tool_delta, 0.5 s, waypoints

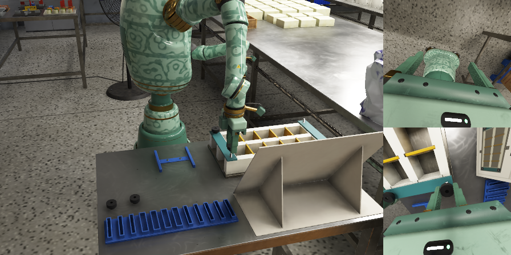R 137 631 1046, 0 100 0, 24 0 -97, 29. L 245 709 1802, 0 100 0, 24 0 -97, 110. Base. Camera 1545, 0 47 88, 100 -1 0

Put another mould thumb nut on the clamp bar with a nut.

R499499508500500501472 L500500500 B500500500
